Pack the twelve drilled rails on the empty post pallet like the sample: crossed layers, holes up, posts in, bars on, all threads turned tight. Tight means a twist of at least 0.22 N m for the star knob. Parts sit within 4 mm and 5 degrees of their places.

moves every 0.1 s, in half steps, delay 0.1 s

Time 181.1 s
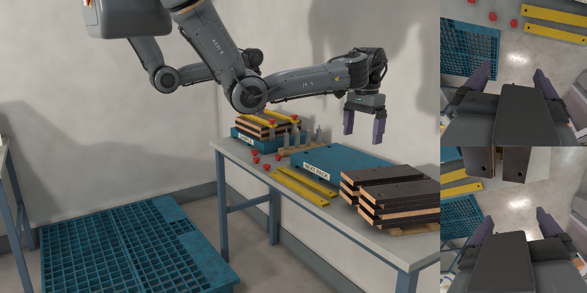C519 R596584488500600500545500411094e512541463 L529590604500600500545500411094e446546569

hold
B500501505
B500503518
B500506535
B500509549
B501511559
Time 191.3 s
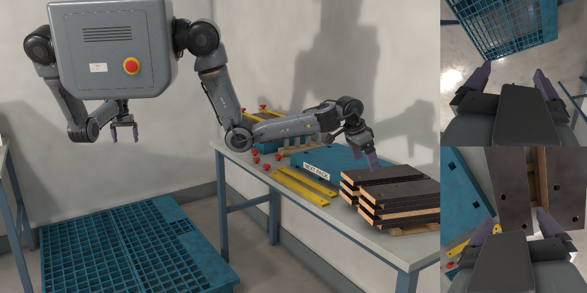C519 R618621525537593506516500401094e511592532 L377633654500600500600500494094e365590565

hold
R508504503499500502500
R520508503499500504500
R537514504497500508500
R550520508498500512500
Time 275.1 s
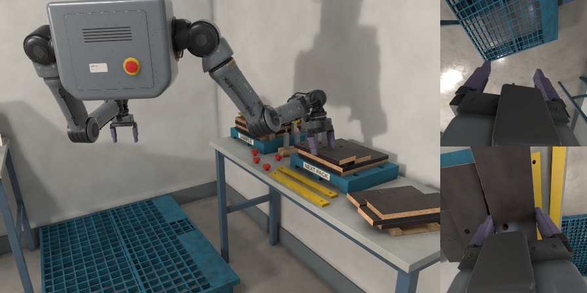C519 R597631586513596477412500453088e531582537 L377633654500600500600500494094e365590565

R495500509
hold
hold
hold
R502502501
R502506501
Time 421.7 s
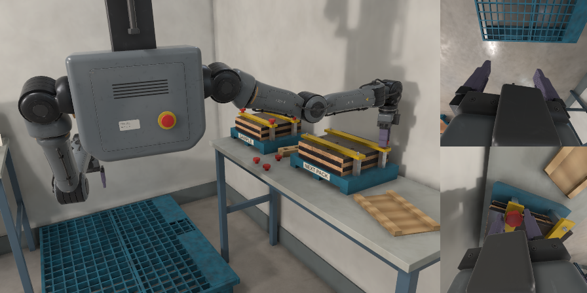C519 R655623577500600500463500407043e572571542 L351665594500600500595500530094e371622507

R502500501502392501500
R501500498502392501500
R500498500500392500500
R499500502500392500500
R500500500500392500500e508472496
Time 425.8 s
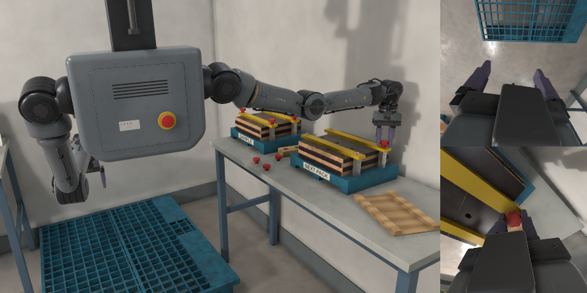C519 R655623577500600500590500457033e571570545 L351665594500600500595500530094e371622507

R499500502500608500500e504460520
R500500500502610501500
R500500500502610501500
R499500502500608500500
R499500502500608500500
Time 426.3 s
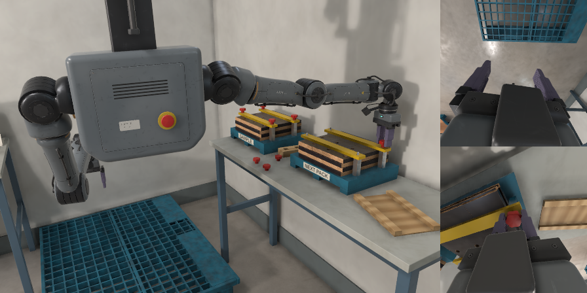C519 R655623577500600500508500400033e572560549 L351665594500600500595500530094e371622507

R500500500502608501500e503494499
R500500500502608501500
R500500500500608500500e500498500
R499500502500610500500e500504500
R500500500500610500500e500502500
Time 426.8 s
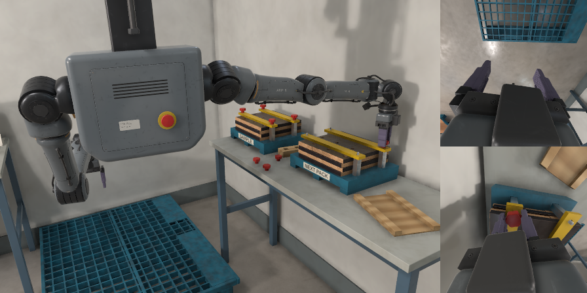C519 R655623577500600500418500443033e572559549 L351665594500600500595500530094e371622507

R500500500500610500500e500500500
R500500500500608500500
R500500500500608500500e500500500
R500500500500610500500
R500500500500610500500e501504498
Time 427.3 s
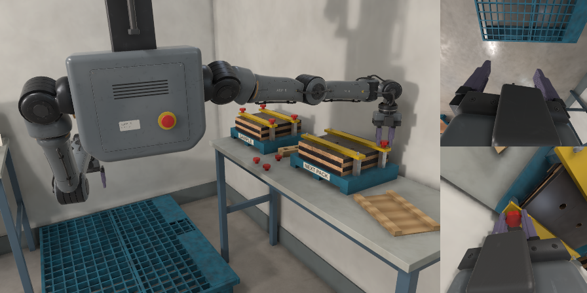C519 R655623577500600500409500542033e572558550 L351665594500600500595500530094e371622507

R500500500500610500500
R500500500500610500500e498504499
R500500500500610500500
R500500500500584500500
R500500500500540500500
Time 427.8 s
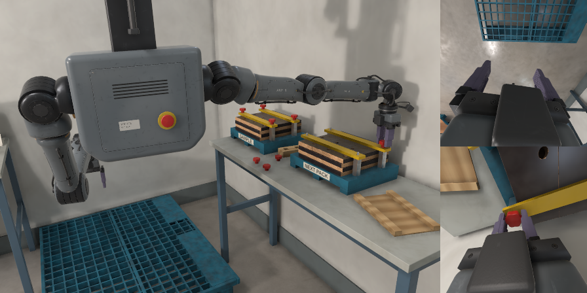C519 R655623577500600500483500599033e572558550 L351665594500600500595500530094e371622507

hold
hold
R500500500500500500510
hold
hold
hold
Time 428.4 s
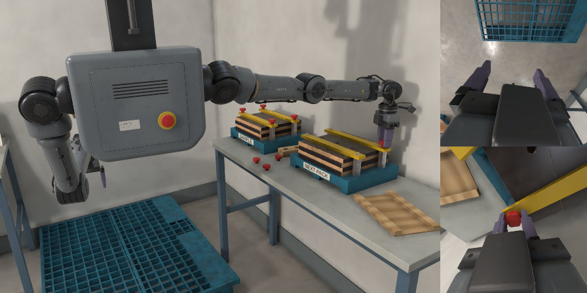C519 R655623577500600500488500599041e572558550 L351665594500600500595500530094e371622507

hold
hold
R500500500500492500500
R499500502500454500500e498512499
R499500502500412500500
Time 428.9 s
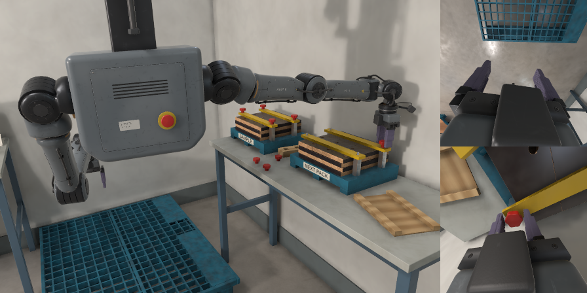C519 R655623577500600500473500596043e572559549 L351665594500600500595500530094e371622507

R500500500500394500500
R500500500500392500500e496530492
R500500500500390500500
R498502499500390500500
R500500500500392500500
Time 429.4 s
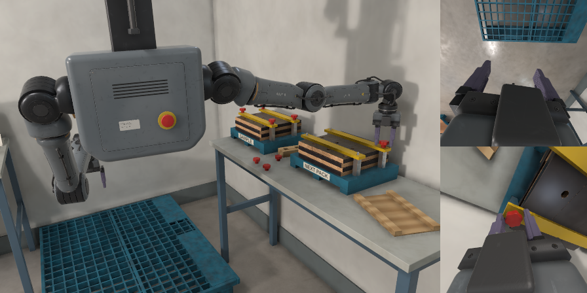C519 R655623577500600500403500526043e571566547 L351665594500600500595500530094e371622507

R501502498500392500500
R501500498500392500500
R500500500500392500500
R500500500500392500500
R500502500499390502500
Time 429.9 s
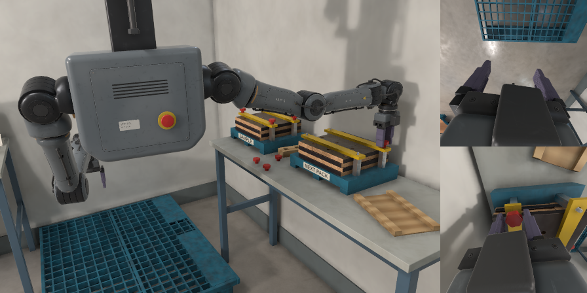C519 R655623577501600500429500429043e570572544 L351665594500600500595500530094e371622507

R500500500499390502500
R502498501502392501500
R500500500502392501500e511482485
R498500499500392500500
R500498500500392500500
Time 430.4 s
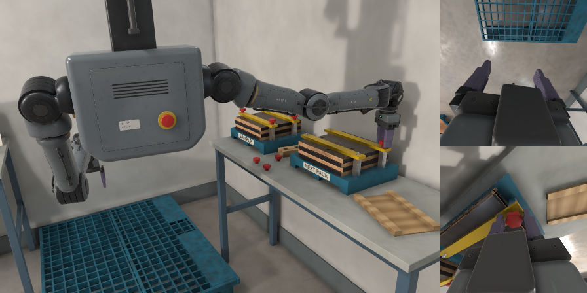C519 R655623577500600500526500403043e573569541 L351665594500600500595500530094e371622507

R500500500501392503500
R500498500501392503500
R500500500500392500500e508472496
R500500500500392500500e502494501
R500500500500392500500e500498500
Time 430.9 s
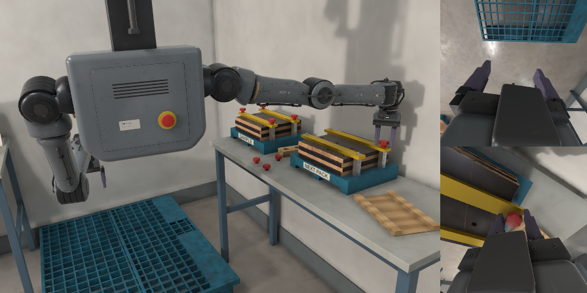C519 R655623577500600500597500474043e576560539 L351665594500600500595500530094e371622507

R500498500500390500500e500500500
R500500500500390500500e500502500
R500502500500392500500e500502500
R500500500500392500500e500498500
R500500500500390500500e501498498
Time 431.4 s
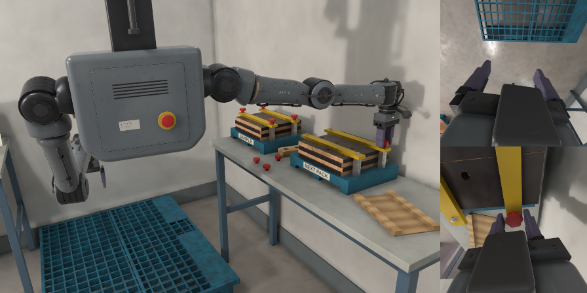C519 R655623577500600499571500570043e576560539 L351665594500600500595500530094e371622507

R502500501500390500500e500502500
R500500500500392500500e500504500
R500500500500390500500e501496498
R500500500500390500500e501496498
R500500500500400500500e502492501
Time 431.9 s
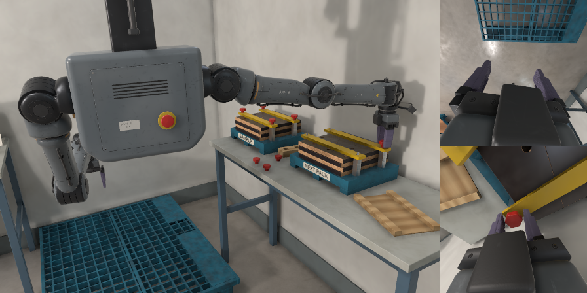C519 R655623577501600500474501597043e576559539 L351665594500600500595500530094e371622507

R500502500500438500500
R500500500500478500500
hold
R500498500500500500480
hold
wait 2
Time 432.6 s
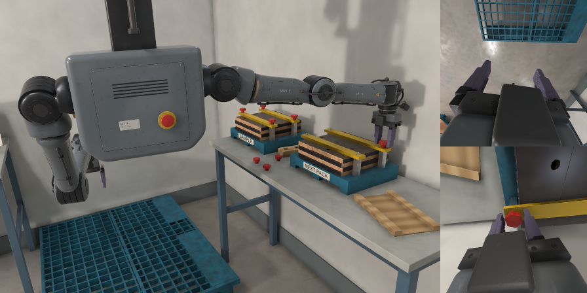C519 R655623577501600500448501586043e576558539 L351665594500600500595500530094e371622507

hold
hold
R502500501500508500490
R502500501500546500490
R500500500500584500500e493532502
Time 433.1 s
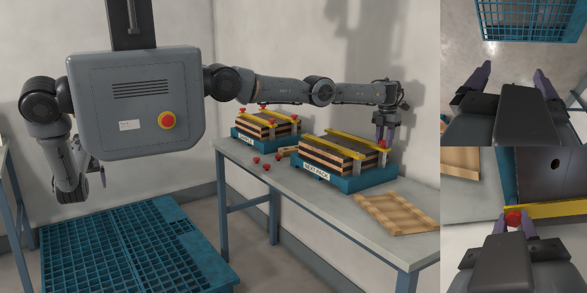C519 R655623577500600500455501589033e576559539 L351665594500600500595500530094e371622507

R500500500500600500500
R500502500500604500500
R500500500500606500500
R500500500500604500500
R500500500500604500500
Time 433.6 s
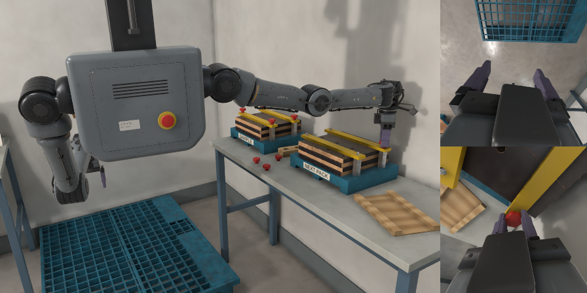C519 R655623577500600500548500588033e573569541 L351665594500600500595500530094e371622507

R500500500500604500500
R500500500500604500500
R500500500500604500500
R499500502500604500500
R499502502500604500500
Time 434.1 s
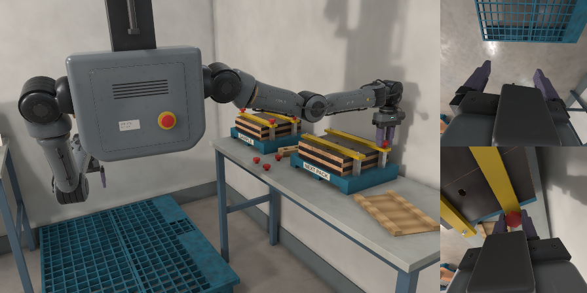C519 R655623577500600500600500507033e571572543 L351665594500600500595500530094e371622507

R500502500500604500500
R500502500500604500500
R500500500500604500500
R500502500500604500500
R499502502500604500500
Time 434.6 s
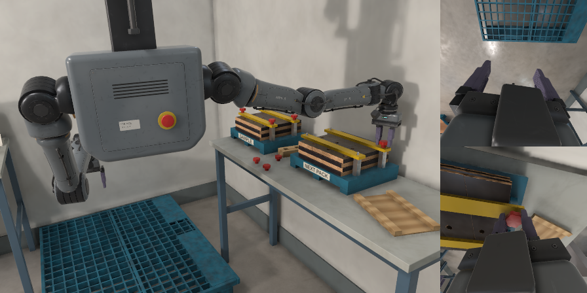C519 R655623577500600500559500419033e571567547 L351665594500600500595500530094e371622507

R499502502500604500500
R500502500500602500500
R500502500500602500500
R500502500500604500500e501486503
R500502500500606500500
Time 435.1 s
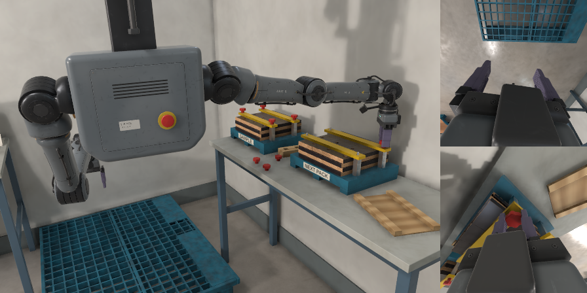C519 R655623577500600500465500407033e572559549 L351665594500600500595500530094e371622507

R499502502500604500500e500502500
R499502502500604500500
R498502499500604500500e500502500
R500502500500604500500e499510497
R500502500500606500500
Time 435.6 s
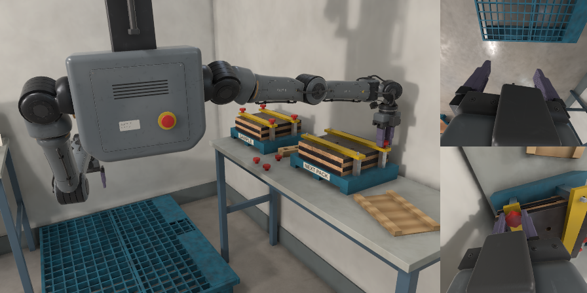C519 R655623577500600500402500479033e572559549 L351665594500600500595500530094e371622507

R500502500501606498500e499500502
R499502502501604498500
R499502502500604500500e501504498
R499502502500606500500
R500502500501600498500
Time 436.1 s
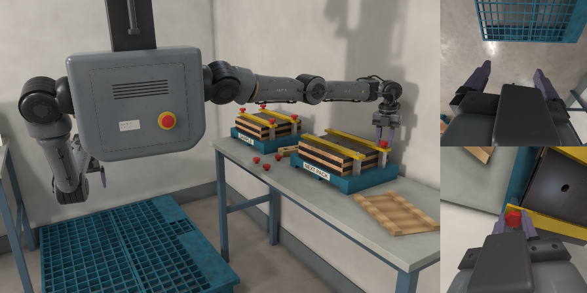C519 R655623577500600500430500571033e572559549 L351665594500600500595500530094e371622507

R500502500500562500500
R498502499500522500500
R497502501500508500500
hold
hold
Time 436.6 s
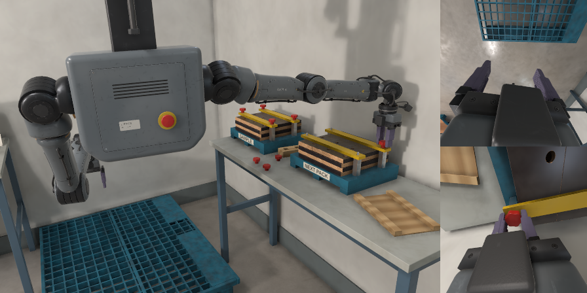C519 R655623577500600500460500592032e572557550 L351665594500600500595500530094e371622507

R498502499500502500516
hold
hold
hold
hold
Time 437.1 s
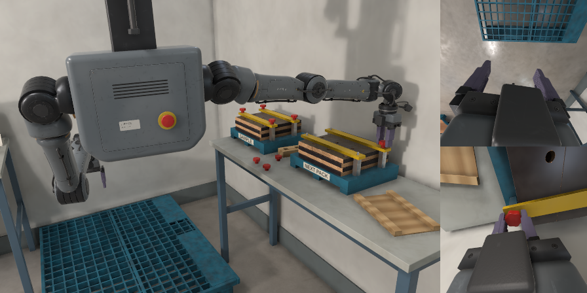C519 R655624577500600500460500592043e572558550 L351665594500600500595500530094e371622507

R500498500
R502498501500494500500e499512497
R500498500500454500500e497528495
R498500499500412500500e494538494
R500502500500394500500
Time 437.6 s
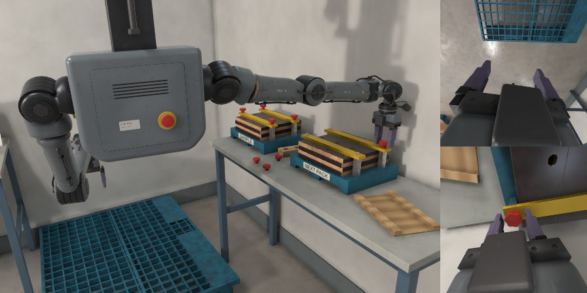C519 R655623577500600500440500580048e571563549 L351665594500600500595500530094e371622507

R500502500500392500500
R500500500500392500500
R500500500500390500500
R500500500500390500500
R500500500500398500500
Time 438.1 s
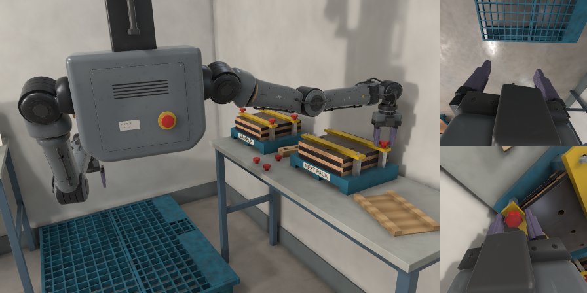C519 R655623577501600500401501488048e570571545 L351665594500600500595500530094e371622507

R500492500502438501500
R500482500
R500472500500498500500
R500468500
R500472500
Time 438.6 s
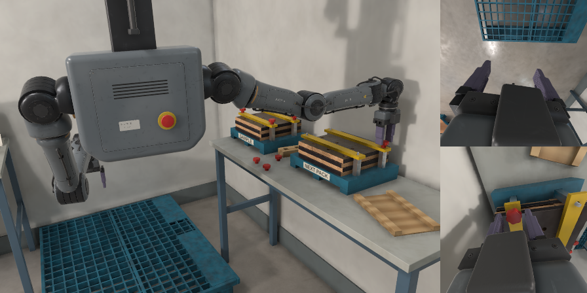C519 R655619577501600500413501451048e571571544 L351665594500600500595500530094e371622507

R501478498
hold
R500498500
hold
hold
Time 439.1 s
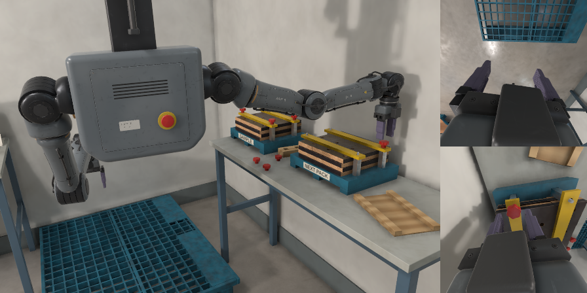C519 R655615577500600500413501451048e571570544 L351665594500600500595500530094e371622507

B501500500
B509501500
B522503500
B536506500
B547508500
B554509500
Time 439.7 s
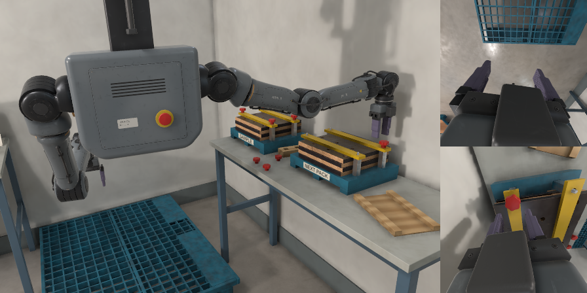C519 R650615587501600500413501451048e564570557 L346666604500600500595500530094e365622520

B556509500
B553508500
B546507500
B535505500
B520503500
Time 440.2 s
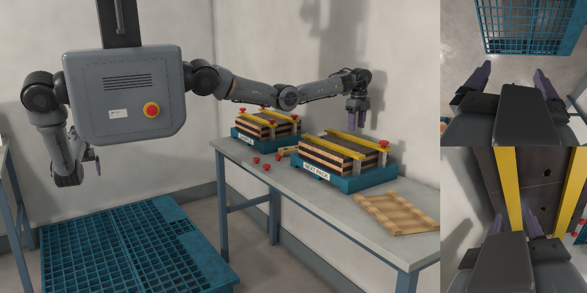C519 R637615613500600500413501451048e552570582 L332665631500600500595500530094e353622544

hold
hold
hold
hold
hold
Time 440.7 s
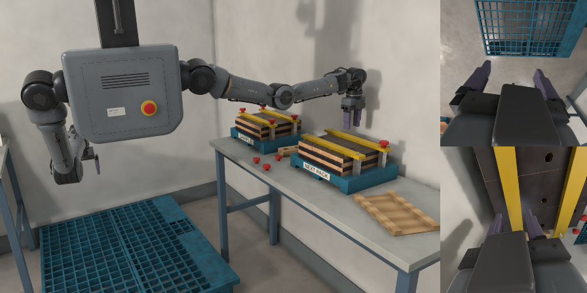C519 R636615615501600500413501452048e552570583 L332666632500600500595500530094e352622545

hold
hold
R491500503501498498500
R479502506502496494500
R459506509506494489500
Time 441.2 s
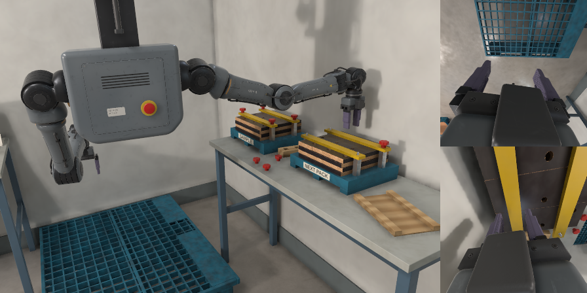C519 R634615616502600501413502451048e550576582 L332665633500600500595500530094e352622545

R438506515509492486500
R420508519510488482500
R410508522509486480500
R406506523509488480500
R404506522509488480500
